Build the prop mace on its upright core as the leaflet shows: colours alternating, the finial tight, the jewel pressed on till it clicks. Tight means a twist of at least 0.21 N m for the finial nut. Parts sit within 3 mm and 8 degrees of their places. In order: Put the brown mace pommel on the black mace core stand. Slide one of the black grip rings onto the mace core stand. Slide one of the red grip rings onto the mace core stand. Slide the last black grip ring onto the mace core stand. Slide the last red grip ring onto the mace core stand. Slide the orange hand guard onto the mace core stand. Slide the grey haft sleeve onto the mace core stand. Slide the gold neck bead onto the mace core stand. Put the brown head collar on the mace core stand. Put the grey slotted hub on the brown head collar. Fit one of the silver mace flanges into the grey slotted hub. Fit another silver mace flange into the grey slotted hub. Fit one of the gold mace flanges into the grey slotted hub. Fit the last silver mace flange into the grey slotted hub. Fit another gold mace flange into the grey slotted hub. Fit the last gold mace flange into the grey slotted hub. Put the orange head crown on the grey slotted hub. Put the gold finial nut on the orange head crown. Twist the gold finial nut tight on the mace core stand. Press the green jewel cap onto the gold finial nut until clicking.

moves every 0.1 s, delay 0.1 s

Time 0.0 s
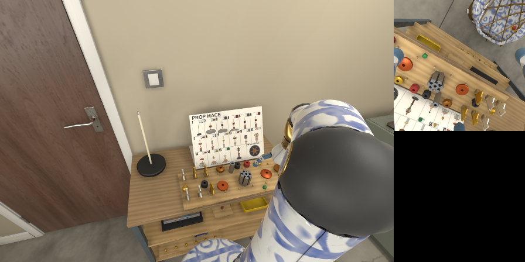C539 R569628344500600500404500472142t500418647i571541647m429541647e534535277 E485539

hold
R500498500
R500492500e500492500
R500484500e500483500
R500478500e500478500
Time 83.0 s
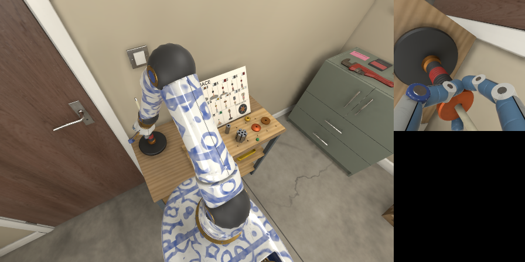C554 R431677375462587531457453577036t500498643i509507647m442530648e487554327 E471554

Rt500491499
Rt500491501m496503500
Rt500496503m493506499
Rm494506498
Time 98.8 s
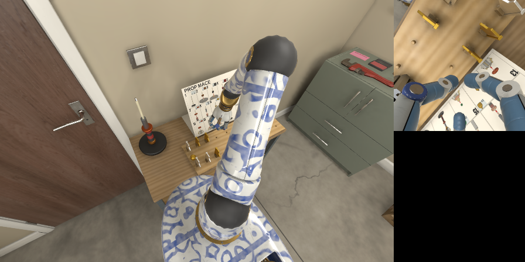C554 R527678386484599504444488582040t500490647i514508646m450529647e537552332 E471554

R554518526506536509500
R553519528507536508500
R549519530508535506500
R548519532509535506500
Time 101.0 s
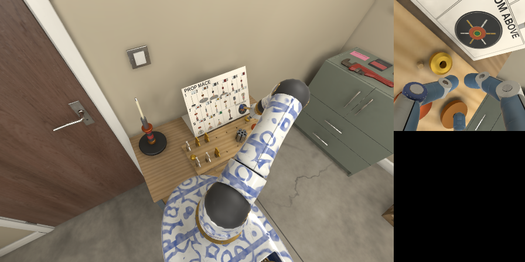C554 R583701427507584553572458556040t500490647i514508646m450529647e565586343 E471554

R480502505
R475506508
R476510508
R484517505500501500500
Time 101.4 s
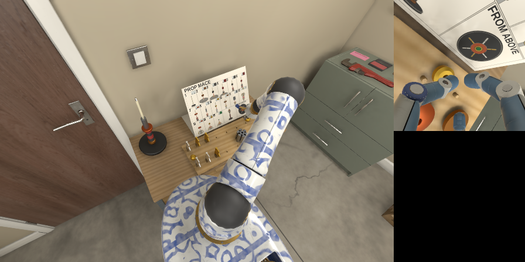C554 R577702428507584553572458556040t500490647i514508646m450529647e562586345 E471554

R494522501
R501518499
R505510499
R504505499
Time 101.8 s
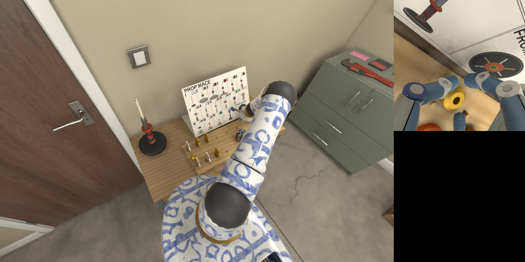C554 R573710429508584553572459556040t500490647i514508646m450529647e561592348 E471554

hold
hold
hold
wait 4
Ri495497500m515491500
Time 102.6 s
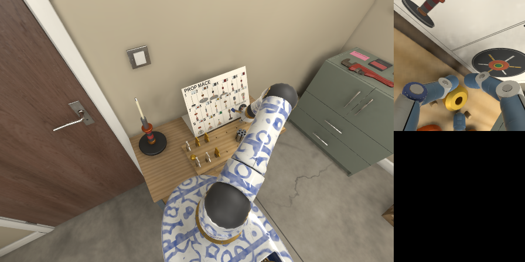C554 R574711429508584553572458556040t500490647i514508646m450529647e562593347 E471554

hold
Rm514492500
Rm512493500
Rt500501499m511494500
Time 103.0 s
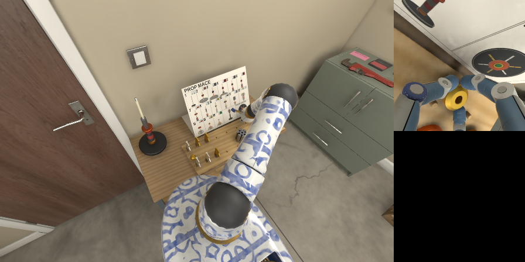C554 R574711429508584553572458556027t500490647i509505647m463522647e562593347 E471554

R500500499m512493499
Rt500503498
Rt500505497
Rt500507496
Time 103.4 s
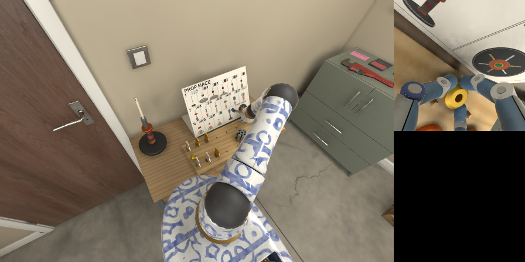C554 R574711429508584553572458556025t500488647i509505646m466521648e562593347 E471554

Rt500509496
hold
hold
R500489500
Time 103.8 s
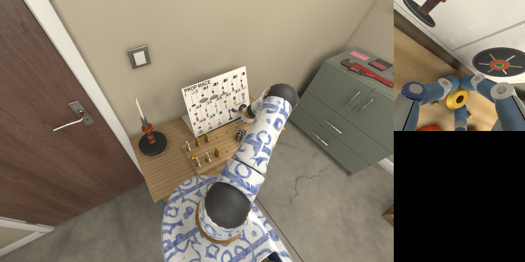C554 R574711429508584553572459556024t500491646i509505646m465522648e562593347 E471554

R500476500
R499461500
R495451499500499500500
R482449496500495500500
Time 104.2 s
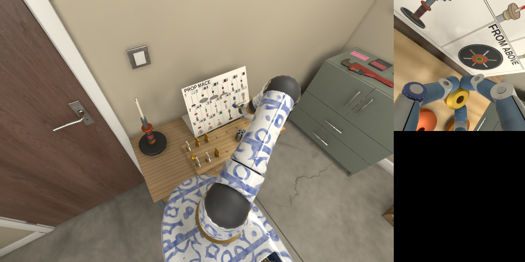C554 R574699429508584553572458556024t500491646i509505646m465522648e560585346 E471554

R468452492499491500500
R456459489499489500500
R450465488499488500500
R448467487499487500500
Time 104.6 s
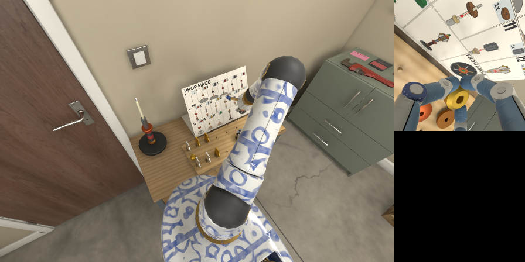C554 R559680425501584554564458564024t500491646i509505646m465522648e552567340 E471554

R447467487500486500500
R448467487500486501500
R448467487499486501500
R447467488499486500500
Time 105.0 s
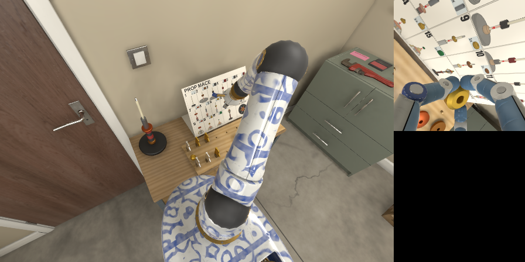C554 R536666419490584553550458576024t500491646i509505646m465522648e544554332 E471554

R448467488499487500500
R448467487500487501500
R448467486500486501500
R447467485500486500500
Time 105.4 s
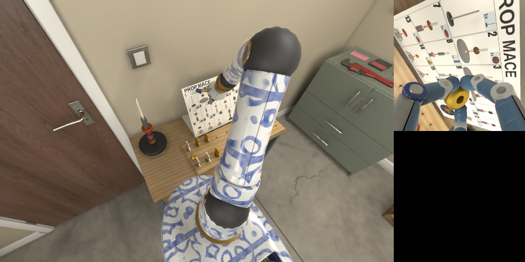C554 R514652413480584550535458584024t500491646i509505646m465522648e533545323 E471554

R447469484499486500500
R447470481499486500500
R448472478500486501500
R448474475500486501500
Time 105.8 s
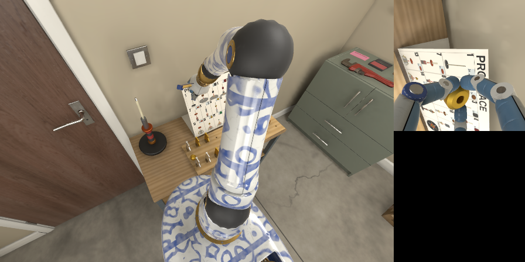C554 R492639405471584545517458589024t500491646i509505646m465522648e524538314 E471554

R449476473499486500500
R449477472499487500500
R448478470500487501500
R449480471500486501500
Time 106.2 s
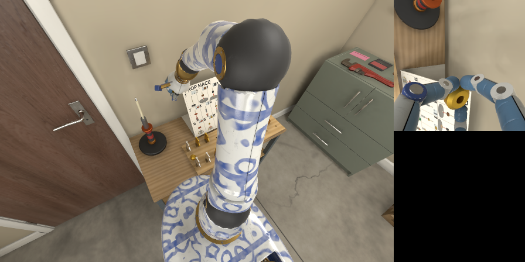C554 R470629393463585538499458591024t500492646i509505646m465522648e518534304 E471554

R448480475500486500500
R447482487499486500500
R448485498499487500500
R460490506500490501500
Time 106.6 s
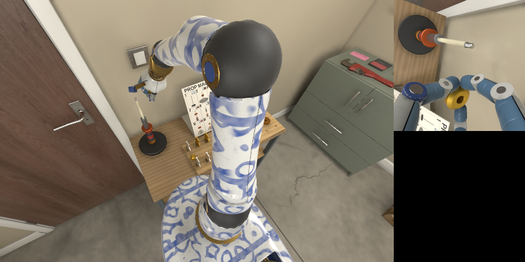C554 R447621384456585530481459589024t500492646i509505646m465522648e514533301 E471554

R474493507500494501500
R487496504500497501500
hold
hold
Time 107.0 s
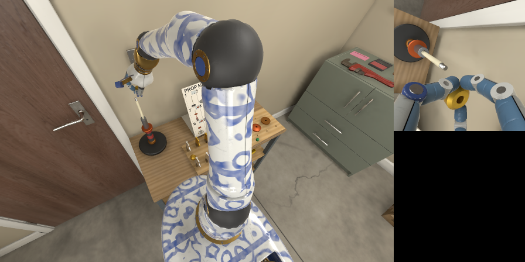C554 R437619386454585526474459587024t500492646i509505646m465522648e511536307 E471554

hold
hold
R495502493501500499500
R490504486503500498500
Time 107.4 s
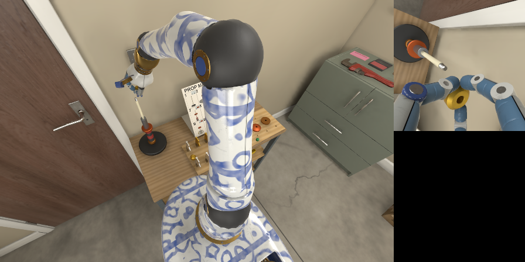C554 R437619385453584526474458587024t500492646i509505646m465522648e511536307 E471554

R488505483503500498500
R490507485502500498500
R494509491
R498510497
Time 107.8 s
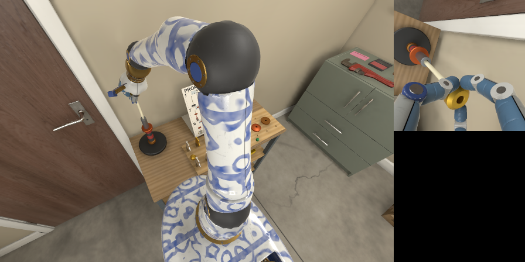C554 R433621379456585529473456586024t500492646i509505646m465522648e509535304 E471554

R500510500
R500510500500501500500
R499509500501506500500
R498507500500512500500
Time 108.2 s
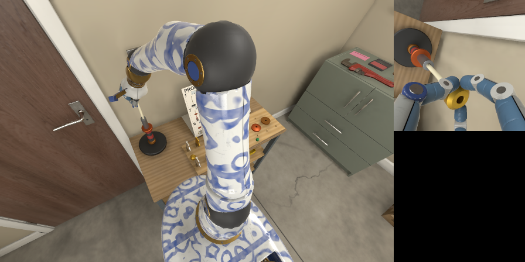C554 R433626379456585530474456586024t500492646i509505646m465522648e508536305 E471554

R498506500500515500500
R498508501500514500500
R499516501501509500500
R500526500
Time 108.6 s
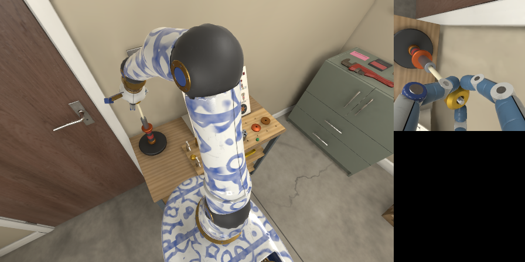C554 R432630379463585538491456589024t500492646i509505646m465522648e504536304 E471554

R500539500
R500547501
R500544500
R501534500
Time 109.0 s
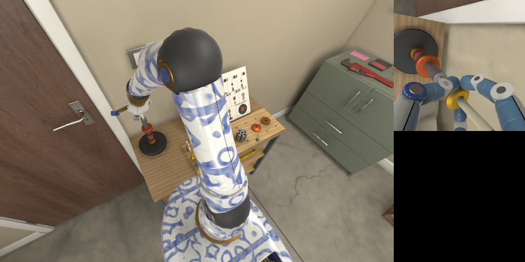C554 R432647379464585539492456589024t500491646i509505646m465522648e498539309 E471554

R501522500
R501514500
R500506500
hold
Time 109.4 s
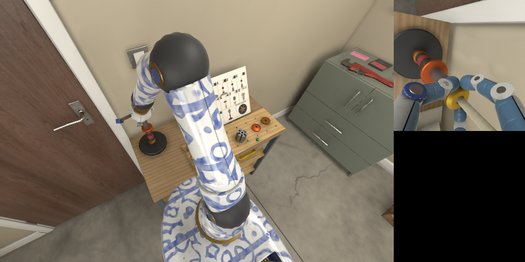C554 R432656379463584539492455589024t500492646i509505646m465522648e493543314 E471554

R500500500
hold
Rt500493500m490506500
Rt500490499m483510500
Rt500491498m483510500
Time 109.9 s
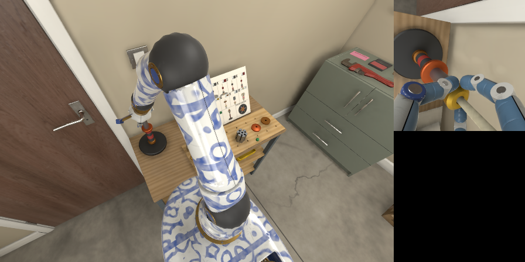C554 R432656379463584539492455589028t500489645i509505646m462524649e493543314 E471554

Rt500494500m485508499
Rt500500501m489505499
Rt500502502m491504499
Rm493503499
